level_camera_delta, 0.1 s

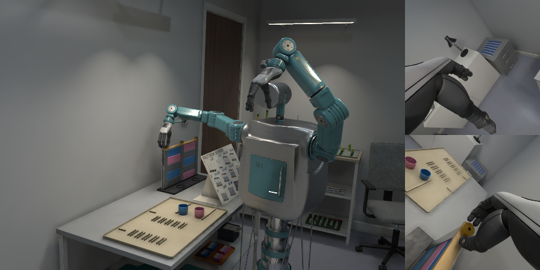R -205 467 2099, 0 100 -1, -42 -1 -91, 36, tips 15 22 124, 21 73 125, 4 73 125. L 202 125 1238, 0 100 0, 70 0 71, 96, tips 15 12 123, 21 -106 124, 4 -106 125. Base. Camera 750, 1 18 98, 100 -4 0

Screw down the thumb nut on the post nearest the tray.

R500500500500501500491t500505500i500495500m501495500 L500500500 B500500500
